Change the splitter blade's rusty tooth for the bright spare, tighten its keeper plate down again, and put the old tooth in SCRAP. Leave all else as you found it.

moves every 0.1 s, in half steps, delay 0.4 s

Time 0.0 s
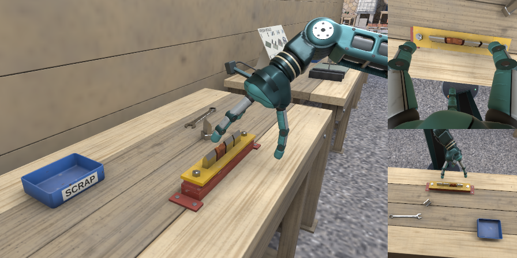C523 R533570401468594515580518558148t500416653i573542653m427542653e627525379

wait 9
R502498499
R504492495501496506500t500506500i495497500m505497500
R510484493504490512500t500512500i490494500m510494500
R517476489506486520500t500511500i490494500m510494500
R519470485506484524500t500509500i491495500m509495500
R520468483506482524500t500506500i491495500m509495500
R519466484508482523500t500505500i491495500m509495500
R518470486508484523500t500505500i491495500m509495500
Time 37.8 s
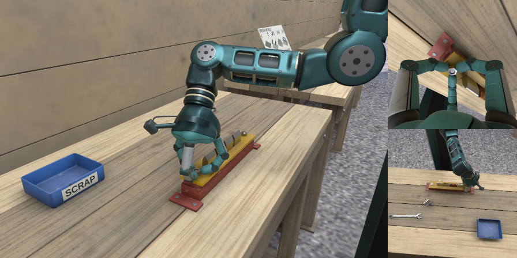C523 R506589387501600500543500590020t500482636i515509636m484509636e577525385

R502500499500466500500t500504498i495497497m505497497
R502502499502418499500i495497497m505497497
R500500500500396500500t500504497i494497496m505497497
R500500500500392500500t500504498i495497497
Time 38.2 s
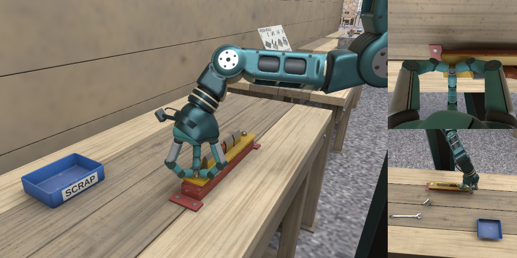C523 R506588387500600500590500544017t500484636i514508636m485509636e586525383

R500500500499392498500m504498498
R500500500499398498500t500502499i497498498m503498499
R500500500499432498500t500501500i499499500m501499500
R500500500500476500500t500499500i501500500m499500500
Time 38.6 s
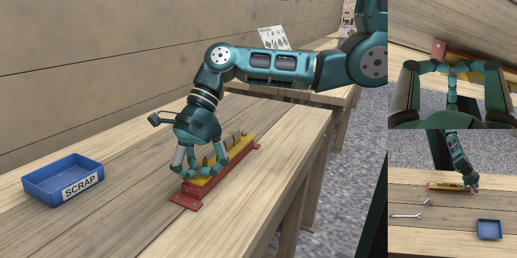C523 R506588387500600501561500579013t500485635i513507635m487508635e581525384

R500500500500534500500t500498500i501501500
R500500500500582500500t500498500i502501500m498501500
R500500500500604500500t500497500i502501500
R500500500500608500500t500500501i500500501m499500501
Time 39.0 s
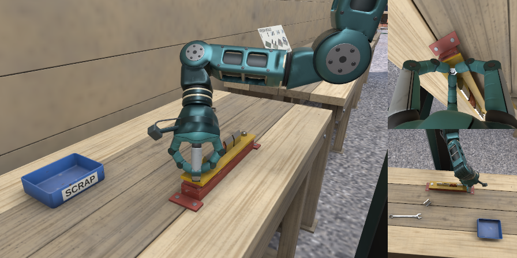C523 R506588387500600500498500600013t500485635i513507636m487508635e569524387

R500500500501608502500t500503499i497498499m503498499
R500500500501602502500t500505498i494497497m506497497
R499498498499568503500t500505497i493496496m507496496
R499498498499524503500
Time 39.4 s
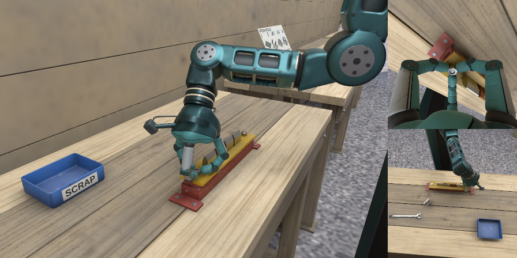C523 R506589387501600500543499590018t500483636i515509636m485509636e577525385

R500498500500466500500t500504498
R500500500502418499500
R500500500500396500500i496497497m504498498
R500498500500392500500t500502499i497498498m503498498
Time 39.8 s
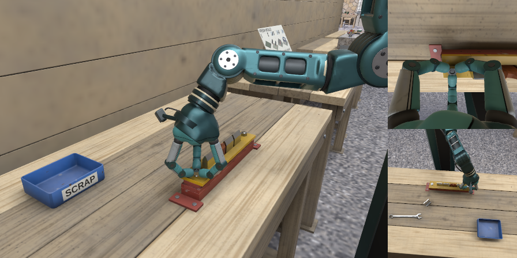C523 R506589387500600500590500544013t500485635i513507635m487508635e586525383

R500498500500392500500
R500500500499398498500t500501499i498499499m502499499
R500500500499432498500t500501500i499500500m501500500
R500498500499476498500t500499500i501500500m499500500
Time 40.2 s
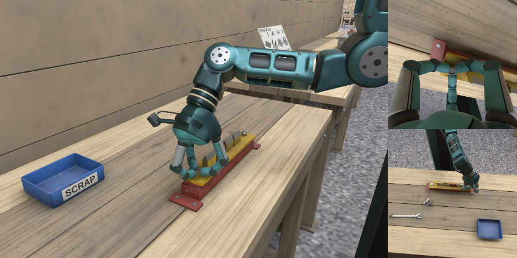C523 R506589387500600501561499579013t500485635i512507635m487508635e581525384

R500500500500534500500
R500500500500582500500t500498500i502501500m498501500
R502500499500604500500t500498500i502501500
R500500500500608500500t500500501i500500501m500500501
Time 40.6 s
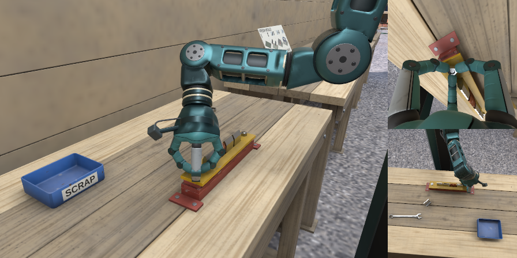C523 R506588387500600500498500600014t500485636i513507636m486508636e569524387

R500500500501608502500t500503499i496498498m503498498
R500500500501600502500t500505498i493496497m506496497
R499498498499566503500t500506497i493496496m507496496
R499498498499524503500
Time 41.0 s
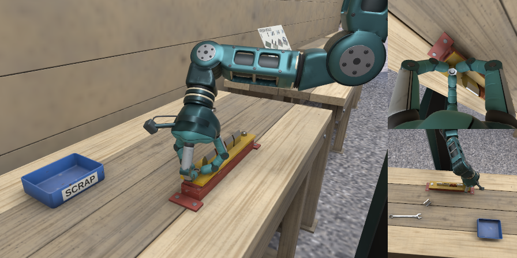C523 R506588387501600500543499590018t500483636i515509636m485509636e577525385

R500500500500466500500
R502500499502420499500t500502499i496498498m504498498
R500500500500396500500t500501499i498499498m502499499
R500500500500392500500i499499499m501499499
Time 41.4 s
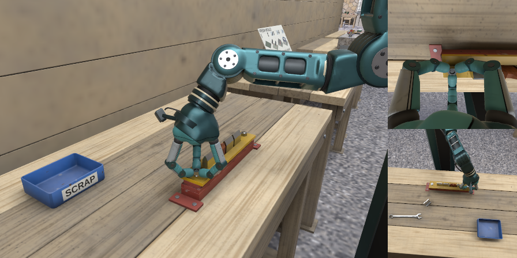C523 R506588387500600500590500544013t500485636i512507636m487508635e586525383

R500500500500392500500t500500499m501500500
R500500500499398498500t500501500i499500500
R500498500499432498500t500501500
R500498500499476498500t500500501i501500500m500500499
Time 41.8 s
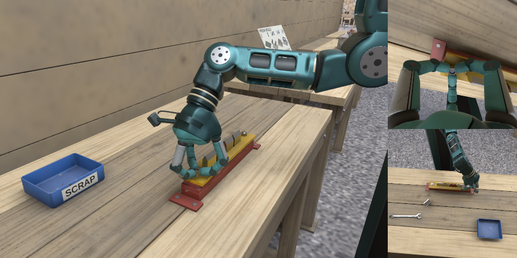C523 R506588387500600501561499579013t500485636i513507636m487508636e581525384

R500500500500534500500t500499500m499501500
R500500500500582500500t500498499i502501499m498501499
R502500499500604500500t500497499i503501500m498501500
R502500499500608500500t500501500i500500501m501499501
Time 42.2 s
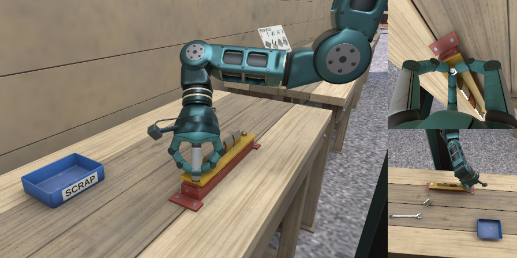C523 R506588387500600500498500600015t500485636i513508636m486508636e569524387

R500500500501608502500t500503499i497498499m503499499
R500500500501600502500t500505498i494497497m505497497
R499500498499566503500t500505497i493496495m506496495
R499498498499532503500i494497497m505497497
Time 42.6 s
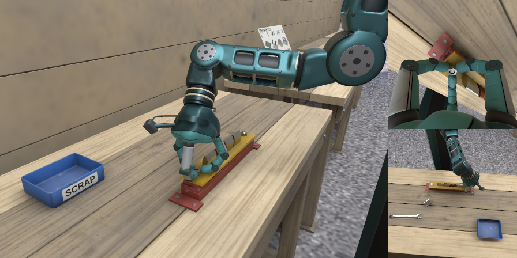C523 R506588387501600500543499590019t500482636i515509636m484509636e577525385

R500498500
hold
hold
R500500500502456499500t500502499i496498497m503498498
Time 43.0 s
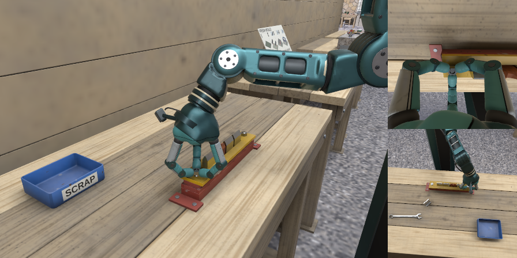C523 R506588387500600500590500544014t500485635i513507635m487508635e586525383

R500500500502412499500i497498498m503498499
R500500500500394500500m502499499
R500500500499392498500t500502499i497499498
R500500500499392498500
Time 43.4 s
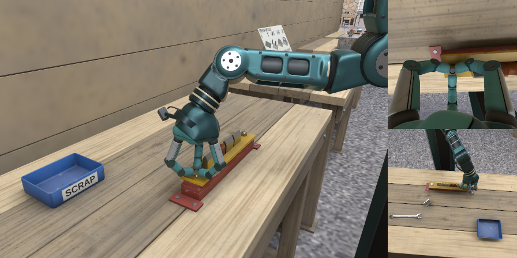C523 R506588387500600500592500540013t500485635i513507636m487508635e587525383

R500500500499398498500t500501500i498499499m501499500
R500498500500432500500i499500500m501500500
R500500500500476500500t500499500i501500500m499500500
R500500500500534500500i501501500
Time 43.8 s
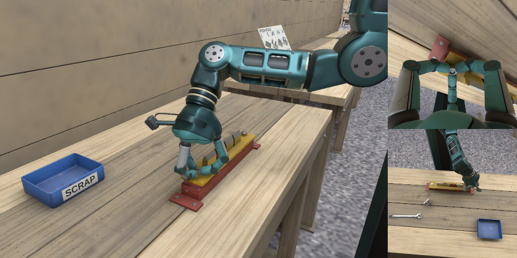C523 R506588387500600501544499590013t500485635i513507636m487508635e577525385

R500500500500582500500t500498500i502501500m498501500
R500500500500604500500t500497500i502501500m498501500
R500500500500608500500t500500501i500500501m500500501
R502500499500608500500t500503499i496498498m503498498
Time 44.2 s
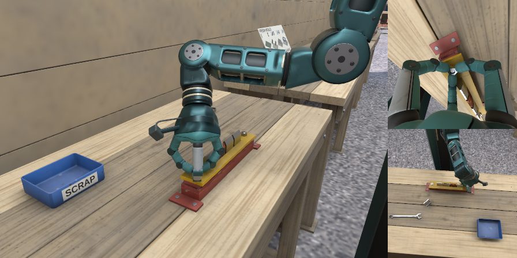C523 R506588387500600500496500600015t500485636i513508636m486508636e569524387

R502500499499600503500t500506498i494496497m506496497
R499498498499568503500t500506497i493496496m507496496
R499498498501524502500
R500500500500466500500
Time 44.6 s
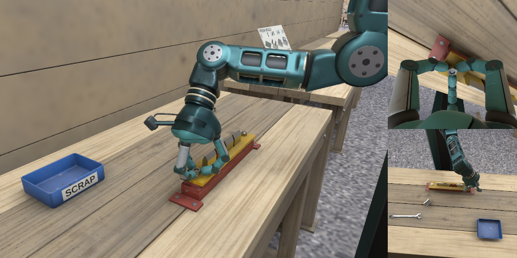C523 R506588387501600501560499580019t500482636i515509636m484509636e580525384

R500500500500418500500t500501499i497499498m502499499
R500500500500396500500i498499499m501499500
R500500500500392500500t500501500
R500500500500392500500
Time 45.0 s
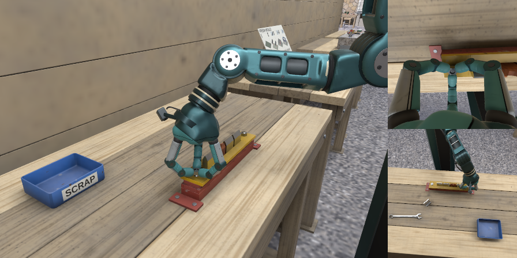C523 R506588387500600500591500542013t500486636i513507636m487508635e587525383

R500500500500400500500i499499499m501500499
R500500500499432498500t500500499i499500500m501500500
R500500500499476498500i501500500m499500500
R500500500499534498500t500499500i501501500
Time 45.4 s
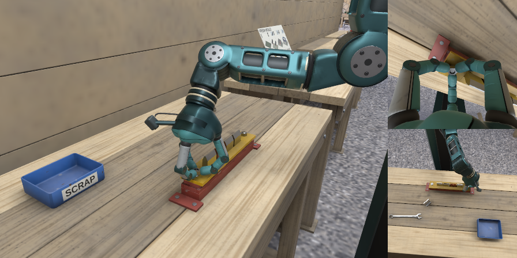C523 R506588387500600501544500590014t500485636i513508636m487508636e577525385

R500500500500582500500t500498500i502501500m498501500
R500500500500604500500t500497500i503501500m498501500
R500500500500608500500t500501500i499500500m501500500
R500500500501606502500t500503499i496498498m504498498
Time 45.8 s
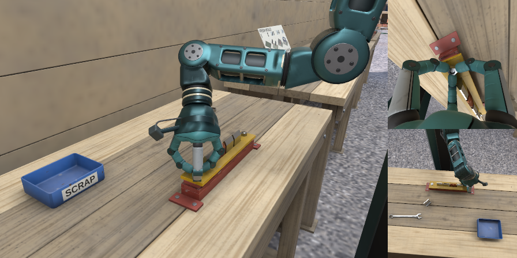C523 R506588387500600500497500600015t500484636i513508636m486508636e569524387

R500498500501600502500t500506498i493496497m506496497
R499498498501568502500t500505497i493496496m507496496
R499498498501524502500
R500500500500466500500t500504498m505497497
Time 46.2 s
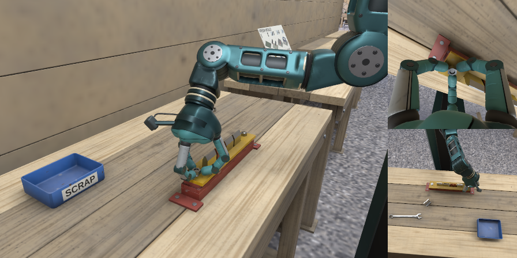C523 R506588387501600500560500580019t500482636i515509636m484509636e580525384

R500500500500420500500t500503499i496497498m504498498
R500500500500396500500i496498498
R500500500500392500500t500502499i497498499m503498499
R500500500499392498500i498499499m502499499
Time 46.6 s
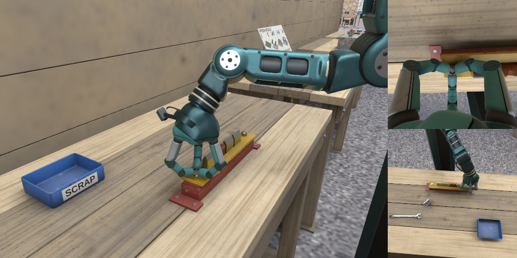C523 R506588387500600500591500542013t500485635i513507635m487508635e587525383

R500500500499398498500t500501499i499499499m501499499
R500500500499432498500t500501500i499500500m501500500
R500500500499476498500t500499500i500500499m500500499
R500500500500534500500i501501500m499500500
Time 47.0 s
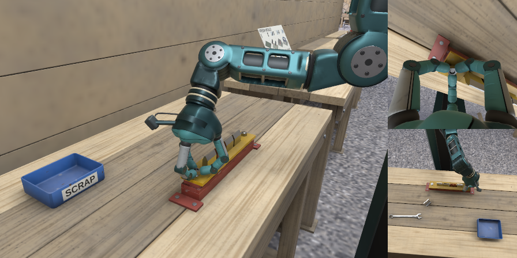C523 R506588387500600501545499590013t500485636i513507636m487508636e578525385

R500500500500582500500t500498500i502501500m498501500
R502500499500604500500t500497500i503501500m498501500
R500500500500608500500t500501500i500500501m500500501
R500500500501608502500t500504499i497498499m503498499
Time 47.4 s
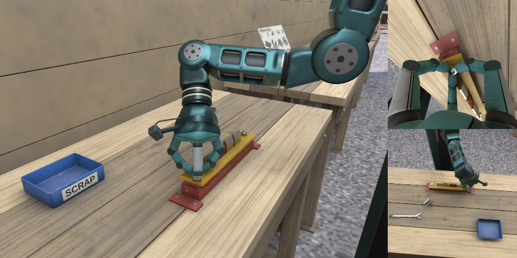C523 R506588387500600500497500600015t500485636i513508636m486508636e569524387

R499500498501600502500t500506498i493496497m506496497
R499498498499568503500t500505497i493496495m507496495
R500498500499524503500i494497496m505497496
R500500500500466500500t500502498i496498497m504498497
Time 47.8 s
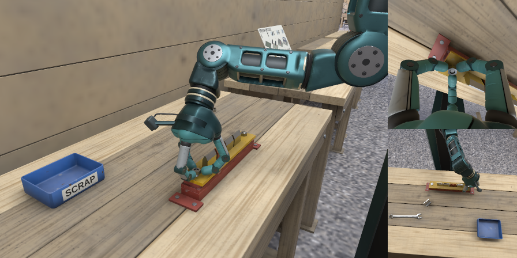C523 R506588387501600500560499580019t500482636i515509636m484509636e580525384

R500500500502418499500t500501499i497498498m503498498
R500498500500396500500m502499499
R500498500500392500500i498499498
R500500500500392500500
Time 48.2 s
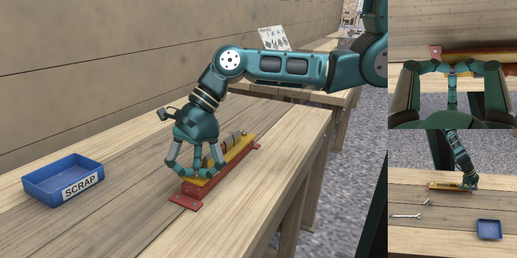C523 R506588387500600500591500542013t500486635i513507635m487508635e587525383

R500500500500400500500i498499498m501499499
R500498500497432499500t500501500i499499500m501500500
R500498500499476498500t500499500i500500501m499500500
R500500500499534498500t500498500i501501500
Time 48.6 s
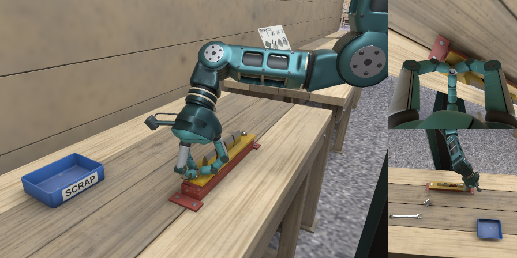C523 R506588387500600501544499590014t500485635i513508636m487508635e577525385

R500500500500582500500t500498500i502501500m498501500
R500500500500604500500t500497500i503501500m498501500
R502500499500608500500t500503501i498499501m500500501
R500500500501608502500t500502500i498499499m502499499
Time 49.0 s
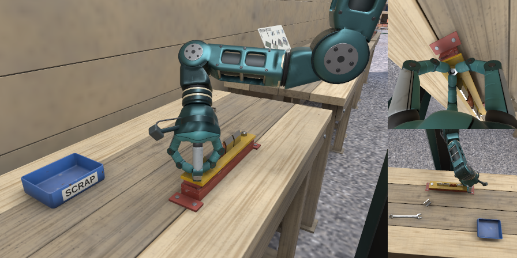C523 R506588387500600500497500600015t500485636i514508636m486508636e569524387

R500500500501600502500t500504498i495497497m505497497
R500500500501568502500t500504496i493496495m507496495
R500498500501532502500t500504497i494497496m506497496
R500498500i495497497m505497497
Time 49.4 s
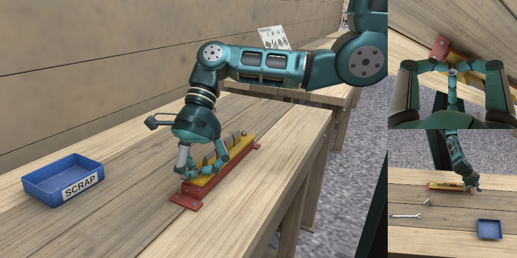C523 R506588387501600500560500580019t500482636i515509636m484509636e580525384

hold
hold
R499498498500500500500
R499498498500498500500
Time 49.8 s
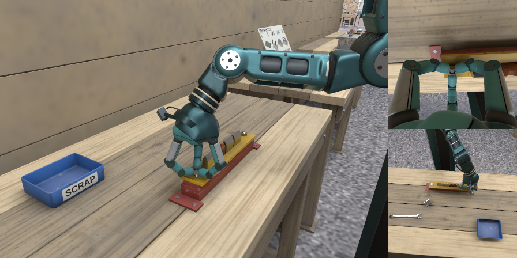C523 R506588387500600500592500540013t500485635i512507635m487508635e587525383

R500498500500484500500
R500496500500468500500
R500496500500454500500
R500498500499446498500
R500498500499442498500
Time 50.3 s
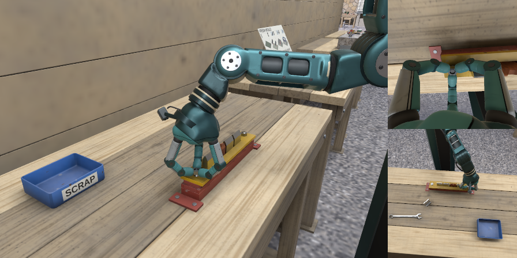C523 R506588387500600500592500540013t500486635i513507635m487508635e587525383

R500498500500444500500m505497497
R500498500500450500500
R500496500500458500500
R500496500500462500500
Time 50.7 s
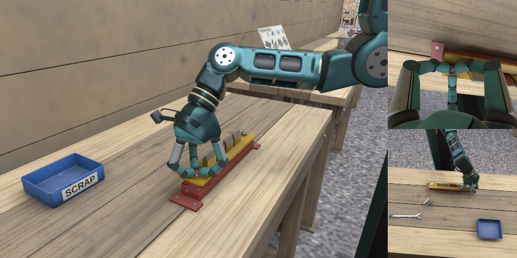C523 R506588387500600500575500566013t500485635i513507635m487508635e583525384

R502498499500462500500
R500498500499462498500
R500498500499464498500
R498496501500468500500
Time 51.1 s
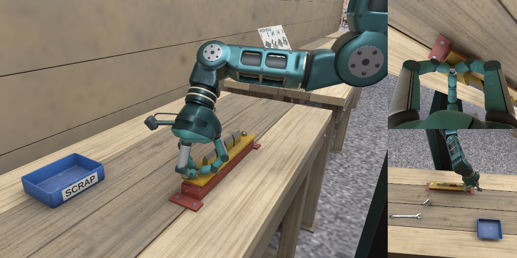C523 R506588387500600500546500589013t500485635i512507635m487508635e578525385

R502496499500472500500
R500494500500478500500
R500492500499486498500
R500490500501492497500
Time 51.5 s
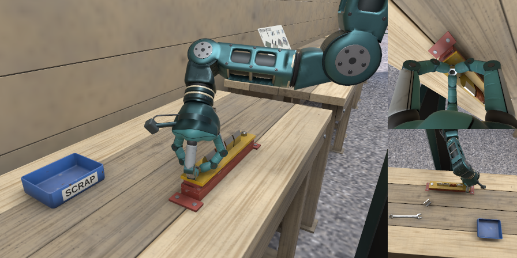C523 R506587387500600500520500598013t500486635i512507635m487508635e573525386

R500486500
R500480500
R497474499500502500500
R480480497500508500500
